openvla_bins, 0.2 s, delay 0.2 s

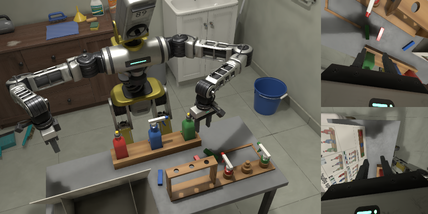R -410 152 1097, 7 74 67, -51 -55 66, 34. L 183 85 1222, 5 75 66, -86 37 -35, 47. Base. Camera 1101, -6 -74 -67

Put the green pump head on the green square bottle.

128 128 128 128 128 128 79 159 139 128 125 79 85 101 128 128 128
